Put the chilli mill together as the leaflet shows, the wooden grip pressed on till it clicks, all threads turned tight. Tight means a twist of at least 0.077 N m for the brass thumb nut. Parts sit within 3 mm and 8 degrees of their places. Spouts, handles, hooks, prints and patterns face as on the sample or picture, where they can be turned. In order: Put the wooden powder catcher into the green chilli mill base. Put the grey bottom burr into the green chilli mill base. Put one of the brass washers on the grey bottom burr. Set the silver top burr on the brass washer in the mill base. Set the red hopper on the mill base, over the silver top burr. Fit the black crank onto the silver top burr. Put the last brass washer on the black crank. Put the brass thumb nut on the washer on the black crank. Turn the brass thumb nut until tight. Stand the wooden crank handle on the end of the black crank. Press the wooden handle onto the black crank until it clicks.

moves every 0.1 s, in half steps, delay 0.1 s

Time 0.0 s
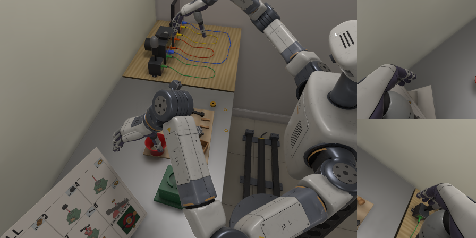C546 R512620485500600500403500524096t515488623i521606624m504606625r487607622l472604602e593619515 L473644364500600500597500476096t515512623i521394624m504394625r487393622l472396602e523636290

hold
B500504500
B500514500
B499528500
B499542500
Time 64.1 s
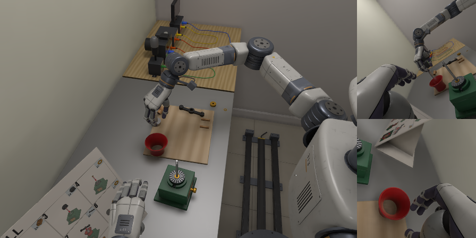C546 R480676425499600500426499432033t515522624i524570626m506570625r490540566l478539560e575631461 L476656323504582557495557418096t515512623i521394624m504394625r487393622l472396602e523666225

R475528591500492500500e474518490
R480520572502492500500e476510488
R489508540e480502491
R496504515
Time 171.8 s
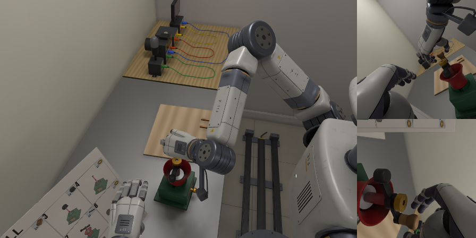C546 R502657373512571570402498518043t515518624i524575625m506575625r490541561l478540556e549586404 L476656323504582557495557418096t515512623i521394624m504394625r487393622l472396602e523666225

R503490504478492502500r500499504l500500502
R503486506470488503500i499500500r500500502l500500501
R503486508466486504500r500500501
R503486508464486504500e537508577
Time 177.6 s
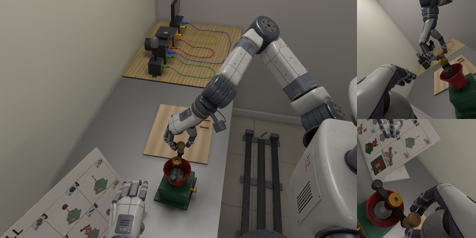C546 R503657375500600500401500489025t515527625i524566626m506567625r490540566l478539559e570604450 L476656323504582557495557418096t515512623i521394624m504394625r487393622l472396602e523666225

R502496500t500500499i500499499m500495500
R500492500t500506499i500497499m500499500
R500490500t500511497i499495498m500499498r500500498l501500498
R500492500r500500497
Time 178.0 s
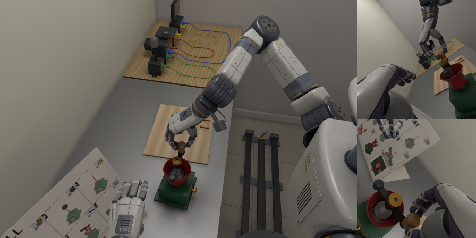C546 R503656375500600500401500490023t516526625i524565626m506564626r490540566l478539559e570604450 L476656323504582557495557418096t515512623i521394624m504394625r487393622l472396602e523666225

Ri499493498m500497498r500500497l501500497
Rt500509498i499492498m500496499r500500497
Rt500510498i499491498m500495499r500500497l501500498
Rm500495498r500500497l500500498
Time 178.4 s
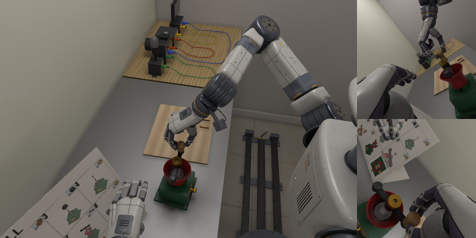C546 R503656375500600500401500489021t516529624i524566626m506565625r490540563l479539556e570603449 L476656323504582557495557418096t515512623i521394624m504394625r487393622l472396602e523666225

Rt500511497r500500497l500500498
R502504502500504500500l500500498
R502508502500506500500r500501497l500501498
R504508501500508500500
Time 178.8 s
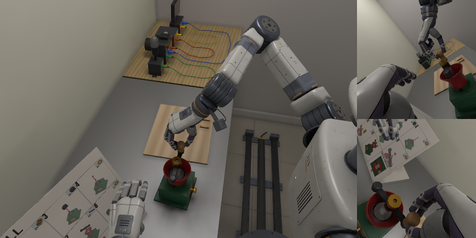C546 R503656375500600500400500490021t515529624i525565626m506565625r490540559l479540554e570603449 L476656323504582557495557418096t515512623i521394624m504394625r487393622l472396602e523666225

R506506499500508500500
Rt502511497r500501499l500501499
hold
R500502500
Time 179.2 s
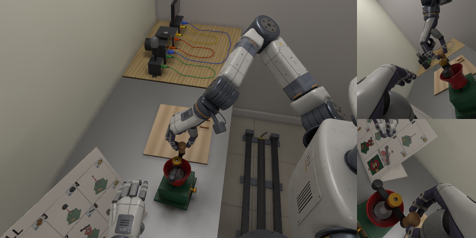C546 R503657375500600500400500495021t515529624i524565626m506564625r490541557l478541552e569603449 L476656323504582557495557418096t515512623i521394624m504394625r487393622l472396602e523666225

Rm500496499r499501499l500501499
hold
Rt501506499i499496499m500498499
R500500500t500501500i500500501m500500499r501499501l500499501
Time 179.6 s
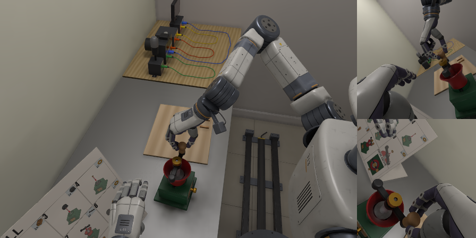C546 R503657375500600500400500495021t515529624i524565626m506564625r490542556l478542551e569603449 L476656323504582557495557418096t515512623i521394624m504394625r487393622l472396602e523666225

Rt500498500i500502500m500502500
Rt500496500i500504500m500504500
Rt500490499i500511499m500511500r500500502l500500501
Rt500490499i500511499m500511500r499499502l501499504
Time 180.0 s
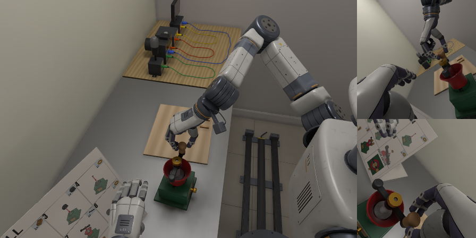C546 R504657375500600500400500495026t515526625i524567626m506567625r491541557l478541552e569603449 L476656323504582557495557418096t515512623i521394624m504394625r487393622l472396602e523666225

Rt500494500i499507500m500506501r499500504
Ri499502500r500500504l500500503
R500496500r500500503l500500503
R500478498i500499500r500500502l500500502
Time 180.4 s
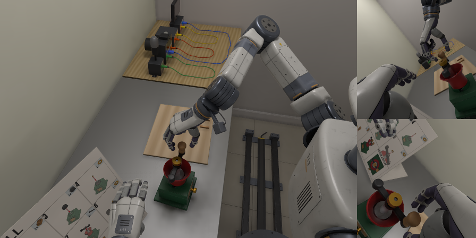C546 R504657375500600500400500495044t515517624i524577626m506576626r490540561l478540556e569603449 L476656323504582557495557418096t515512623i521394624m504394625r487393622l472396602e523666225

R500456500r500500502
R501442504r500500502l500500501
R500436512m500501500r500500502e520476499
R500440526r500500502
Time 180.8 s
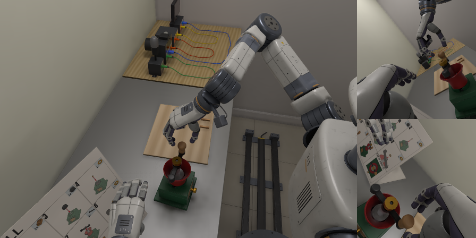C546 R504649375500600500400500495044t515517624i524576626m506576626r490540564l478540558e571601448 L476656323504582557495557418096t515512623i521394624m504394625r487393622l472396602e523666225

R500446538l501499501
R501456544
R498464539
R500480522
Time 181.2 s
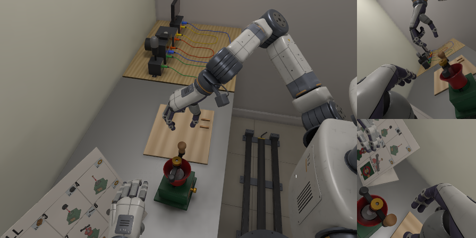C546 R504637383500600500400500495044t515517624i524576626m506577626r490540566l479539559e578599452 L476656323504582557495557418096t515512623i521394624m504394625r487393622l472396602e523666225

R499492508
hold
hold
hold
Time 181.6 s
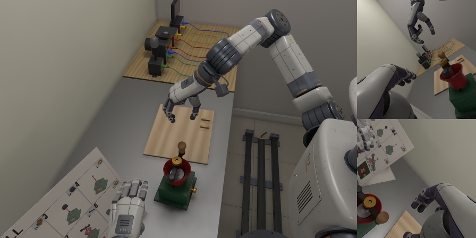C546 R504635385500600500400500495044t515517624i524576626m506577626r490540566l479539559e578599452 L476656323504582557495557418096t515512623i521394624m504394625r487393622l472396602e523666225

hold
hold
hold
hold
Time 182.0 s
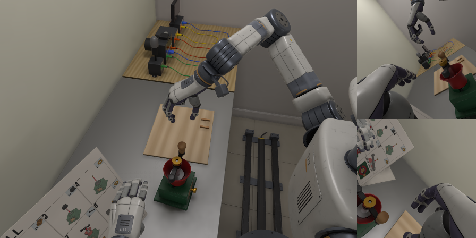C546 R504635385500600500400500495044t515517624i524576626m506577626r490540566l479539559e578599452 L476656323504582557495557418096t515512623i521394624m504394625r487393622l472396602e523666225

hold
hold
hold
hold
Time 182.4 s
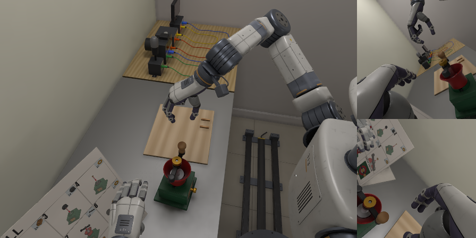C546 R504635385500600500400500495044t515517624i524576626m506577626r490540566l479539559e578599452 L476656323504582557495557418096t515512623i521394624m504394625r487393622l472396602e523666225

done
